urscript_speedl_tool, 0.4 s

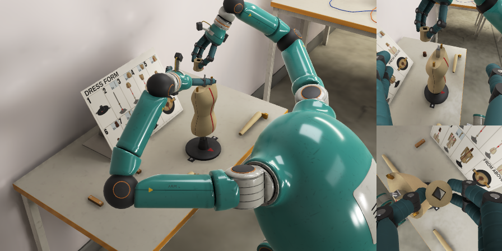R 36 845 1497, -50 85 -17, -33 0 95, 26, tips 0 -23 145, 12 19 146, -12 21 146. L 3 785 1296, 35 39 85, 92 1 -38, 126, tips 0 75 145, 12 -74 147, -12 -74 147. Base. Camera 1915, 0 60 80, 100 0 0

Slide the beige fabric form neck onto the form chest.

speedl(in_tool([0.058, -0.139, -0.095, -0.34, 0.00, 0.52]), a=5) # right
rq_move(232) # right
set_thumb([0.000, 0.000, 0.000]) # right
set_index([0.000, 0.000, 0.000]) # right
set_middle([0.000, 0.000, 0.000]) # right
speedl(in_tool([0.000, 0.000, 0.000, 0.00, 0.00, 0.00]), a=5) # left
rq_move(0) # left
set_thumb([0.000, 0.000, 0.000]) # left
set_index([0.000, 0.000, 0.000]) # left
set_middle([0.000, 0.000, 0.000]) # left
set_base([0.000, 0.000, 0.000])
